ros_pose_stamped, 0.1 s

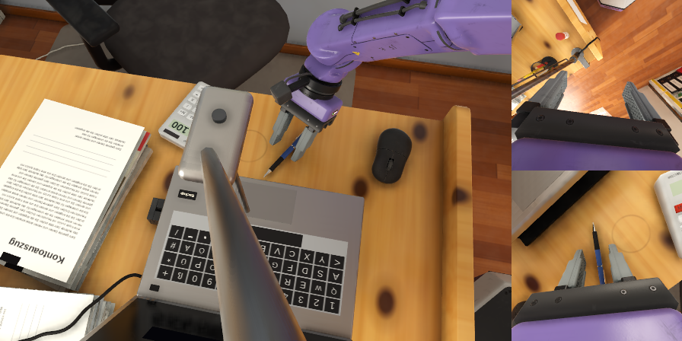R 357 -690 37, 49 13 -86, 25 -97 0, 40. L 515 -91 348, 0 0 -100, 0 100 0, 94. Camera 594 -416 712, -22 -36 -91, -83 56 -2
right_pose: {position: {x: 0.3572, y: -0.6896, z: 0.0375}, orientation: {x: -0.958, y: -0.123, z: -0.258, w: 0.034}}
right_gripper: {position: 0.0404}
left_pose: {position: {x: 0.5149, y: -0.0911, z: 0.3478}, orientation: {x: -0.001, y: 1.000, z: 0.000, w: 0.000}}
left_gripper: {position: 0.0940}

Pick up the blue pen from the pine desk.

right_pose: {position: {x: 0.3573, y: -0.6898, z: 0.0322}, orientation: {x: -0.958, y: -0.119, z: -0.258, w: 0.033}}
